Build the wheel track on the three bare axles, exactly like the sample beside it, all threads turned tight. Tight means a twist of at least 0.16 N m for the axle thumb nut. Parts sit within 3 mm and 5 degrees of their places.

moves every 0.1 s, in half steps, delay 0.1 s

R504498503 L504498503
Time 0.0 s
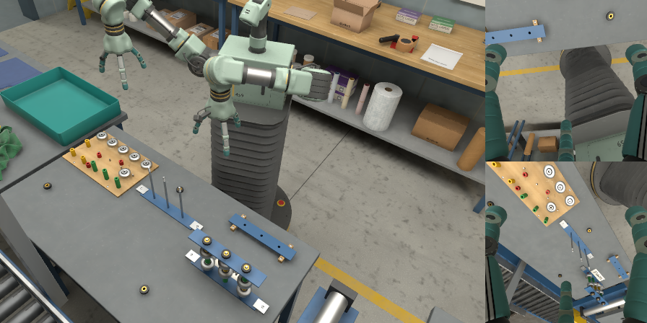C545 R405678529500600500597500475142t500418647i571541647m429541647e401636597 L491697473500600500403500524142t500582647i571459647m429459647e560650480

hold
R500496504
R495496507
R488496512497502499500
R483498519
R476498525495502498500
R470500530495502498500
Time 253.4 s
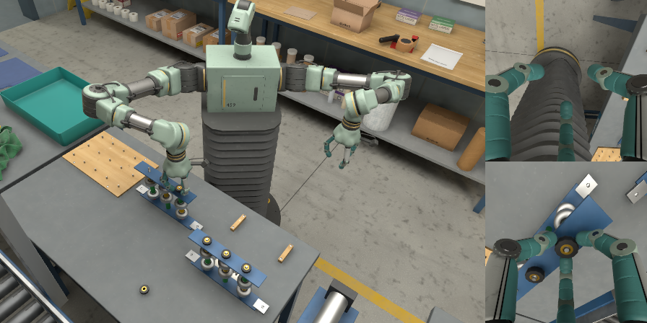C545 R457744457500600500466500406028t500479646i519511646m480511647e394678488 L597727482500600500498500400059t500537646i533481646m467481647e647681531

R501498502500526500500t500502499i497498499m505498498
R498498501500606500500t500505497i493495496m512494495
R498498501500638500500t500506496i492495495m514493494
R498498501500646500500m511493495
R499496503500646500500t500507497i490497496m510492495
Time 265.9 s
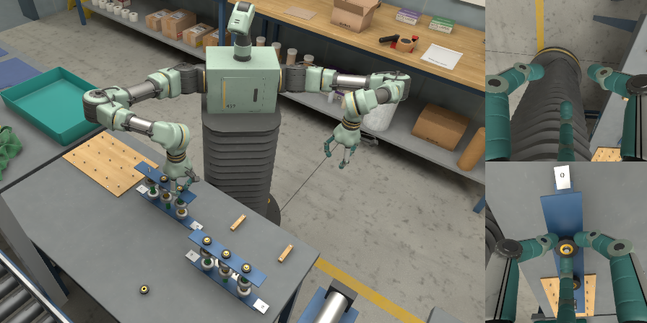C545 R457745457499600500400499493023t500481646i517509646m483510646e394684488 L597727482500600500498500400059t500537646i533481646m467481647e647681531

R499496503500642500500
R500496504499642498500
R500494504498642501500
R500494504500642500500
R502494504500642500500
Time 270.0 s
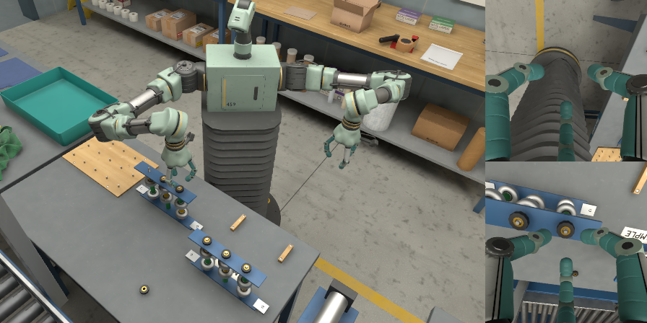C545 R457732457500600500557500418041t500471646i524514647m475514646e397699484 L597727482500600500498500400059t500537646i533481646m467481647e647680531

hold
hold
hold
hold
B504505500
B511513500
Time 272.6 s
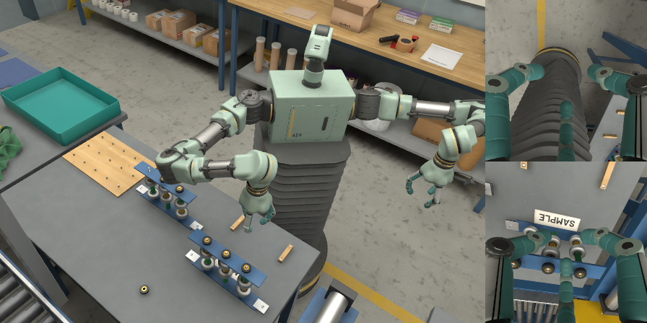C545 R518731413500600500558500419041t500471646i524514647m475514646e459697438 L659727440500600500500500400059t500537646i533481646m467481647e707680489

hold
hold
hold
hold
hold
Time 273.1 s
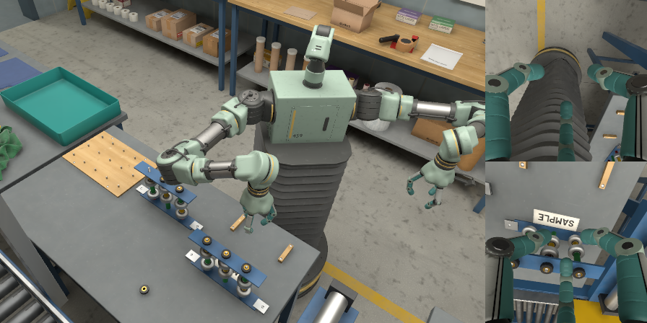C545 R519731413500600500558500419041t500471646i524514647m475514646e459697438 L659727440500600500500500400059t500537646i533481646m467481647e708680489

R496498500500498500500
R478500495500488500500
R455502489500476500500
R421506478500456500500
R397508470500438500500
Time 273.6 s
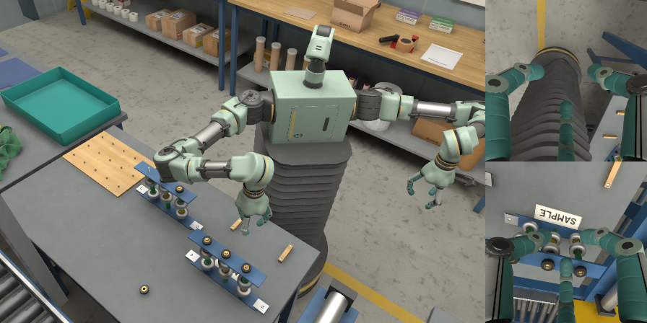C545 R514731411500600500565500424041t500471646i524514647m475514646e457697440 L659727440500600500500500400059t500537646i533481646m467481647e708680489

R378510463500422500500
R373512461500414500500
R372516460500406500500
R374522461498402501500
R377532462498398501500
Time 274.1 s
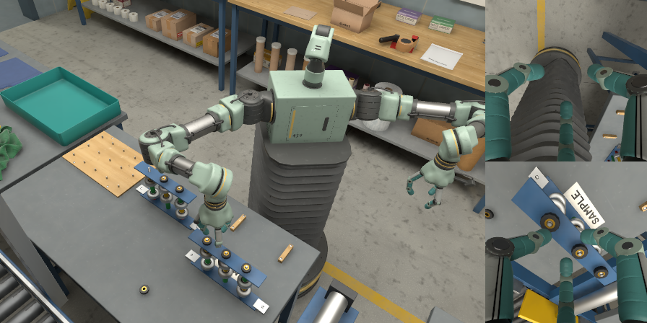C545 R488734402500600501597500477041t500471646i524514647m475514646e444692453 L659727440500600500500500400059t500537646i533481646m467481647e708680489

R381542464498396501500
R383552465498394501500
R388560465500394500500
R390566466500396500500
R395570466498398501500
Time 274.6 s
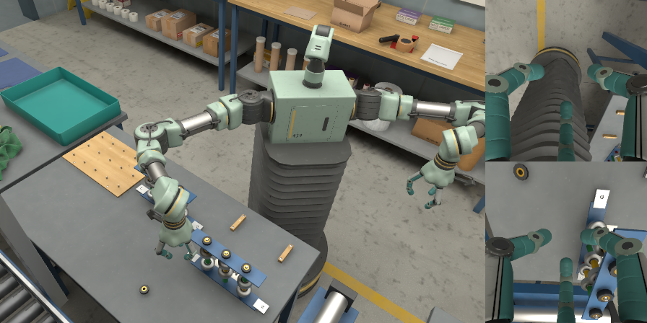C545 R461746393500600501585499553041t500471646i524514647m475514646e439692460 L659727440500600500500500400059t500537646i533481646m467481647e708680489

R397574470498400501500
R401578470498404501500
R412586474498412501500
R427592477498422501500
R451586486498440501500
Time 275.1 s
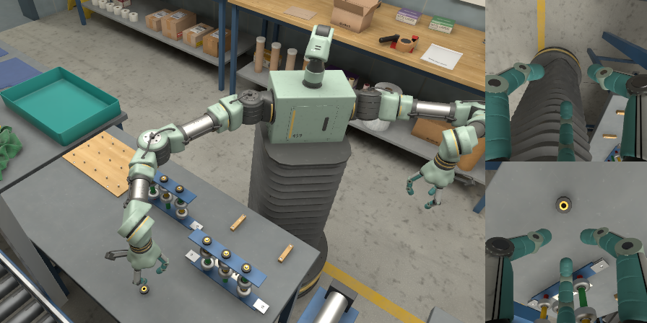C545 R437766386501600501522499597041t500471646i524514647m475514646e442699455 L659727440500600500500500400059t500537646i533481646m467481647e708680489

R475570494498458501500
R493540499
R501516502
R501500502498498501500
hold
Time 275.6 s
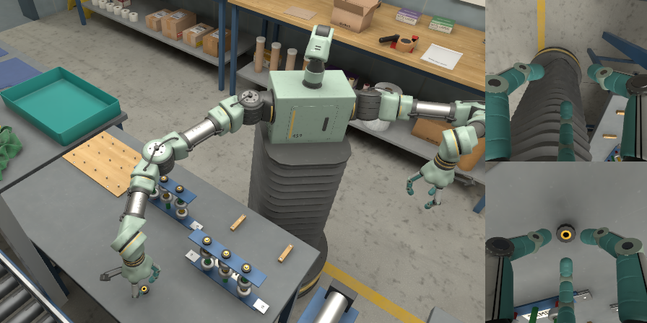C545 R434776384500600500504500600041t500471646i524514647m475514646e444704453 L659727440500600500500500400059t500537646i533481646m467481647e708680489

hold
R504514503
R504532503t500504500i496498500m503498500
R504546503500498500500i496497500m504498500
R501546502t500505500i496497500m504498500
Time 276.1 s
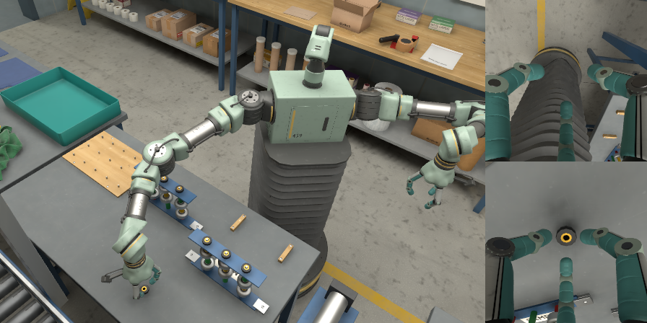C545 R434780384500600500503500600038t500473646i523514647m476514646e444705453 L659727440500600500500500400059t500537646i533481646m467481647e708680489

R503530501t500505500i496497500m504497500
R504514503t500504500i496498500m504497500
Rt500504500i495498500m504497500
Rt500505500i495498500m504498500
Rt500501499i498499499m502499499
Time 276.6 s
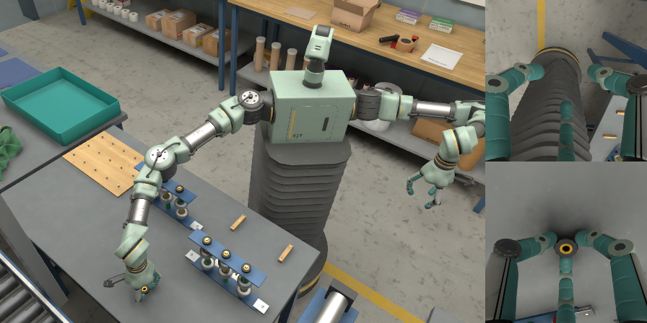C545 R434785384500600500502500600026t500479647i518510647m481511647e446708452 L659727440500600500500500400059t500537646i533481646m467481647e708680489

R501498502t500504498i494497497m507497497
Rt500507496i490494494m511494494
Rt500509496i489494494m511494494
Rt500508497
Ri490495495m510494495
R502496504
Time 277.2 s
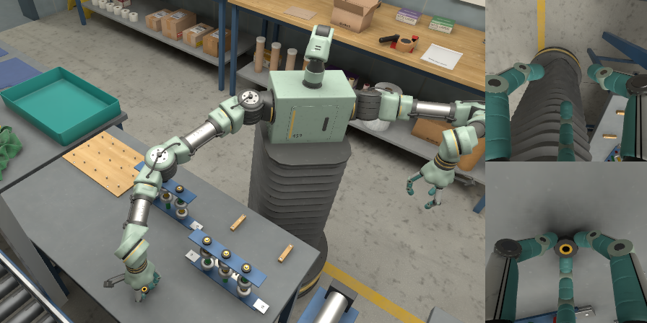C545 R434785384500600500502500600024t500480646i517509646m482510646e446709452 L659727440500600500500500400059t500537646i533481646m467481647e708680489

R504494503
hold
hold
hold
R501480506
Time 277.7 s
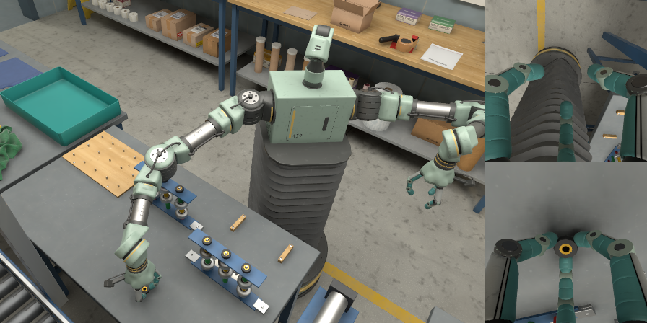C545 R435785384500600500502500600024t500480646i517509646m482510646e446708452 L659727440500600500500500400059t500537646i533481646m467481647e708680489

R501464511500496500500
R498444537500482500500
R497438563500466500500
R494434594500452500500
R494434607500442500500
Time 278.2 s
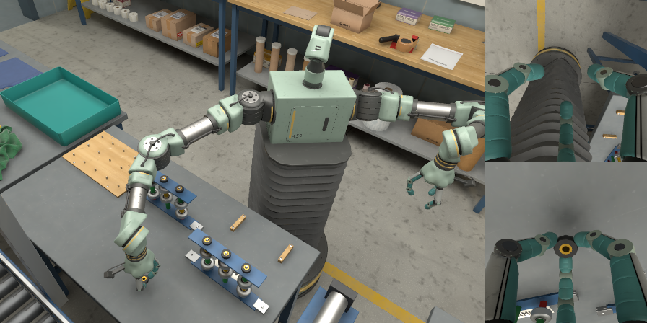C545 R434776391500600500490500599024t500480646i517509646m482510646e440704459 L659727440500600500500500400059t500537646i533481646m467481647e708680489

R491436615500434500500
R492438617502428499500
R494438616502424499500
R494438616502422499500
R494438616502420499500
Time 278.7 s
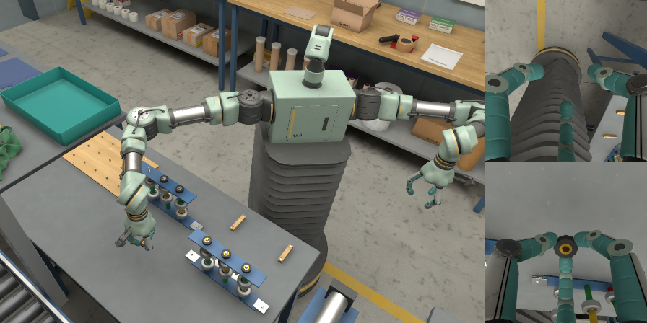C545 R432761419500600500436500577024t500480646i517509646m482510646e426696489 L659727440500600500500500400059t500537646i533481646m467481647e707680489

R492438617502420499500
R492438617502418499500
R492438617500420500500
R494438616500420500500e501494604
R494438616502422499500e508490605
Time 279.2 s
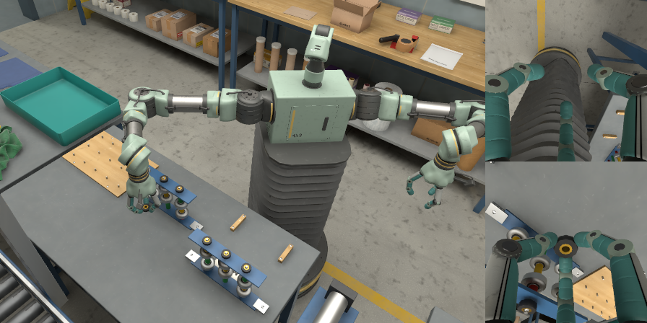C545 R430748445500600499403500525024t500480646i517509646m482510646e423694515 L659727440500600500500500400059t500537646i533481646m467481647e707680489

R494438616502424499500e514486602
R492438617502428499500e520476606
R493440614502432499500
R492442608502440499500
R494452589502452499500
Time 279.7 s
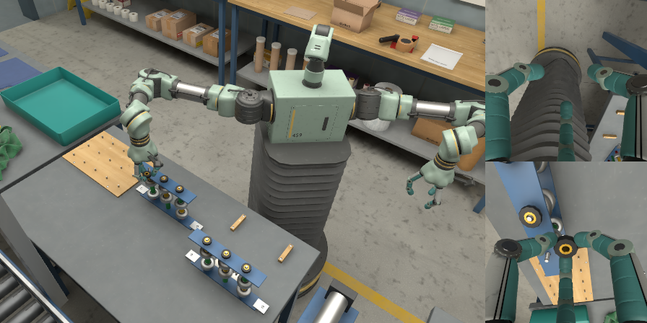C545 R428736468500600500403500475024t500480646i517509646m482510646e427691535 L659727440500600500500500400059t500537646i533481646m467481647e707680489

R495462569500466500500
R499478540500480500500e516486532
Re506498513
hold
hold
